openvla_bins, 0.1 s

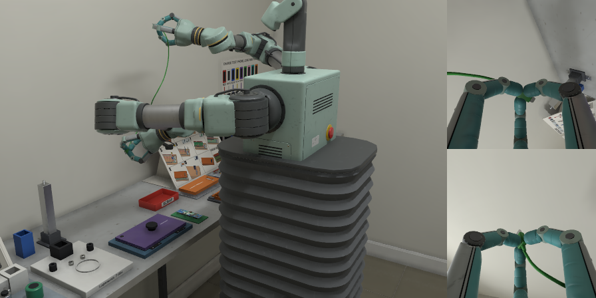R -234 -427 1519, -92 -27 30, -34 91 -22, 10, tips 0 -10 131, 13 5 132, -13 5 132. L -329 5 1475, -84 37 39, 39 92 -2, 8, tips 0 12 132, 11 -1 131, -11 -9 132. Base. Camera 679, 0 -96 -29

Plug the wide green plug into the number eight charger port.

123 124 113 152 141 131 0 128 128 128 128 128 128 128 128 128 139 133 140 151 128 123 0 128 128 128 128 128 128 128 128 128 128 128 128
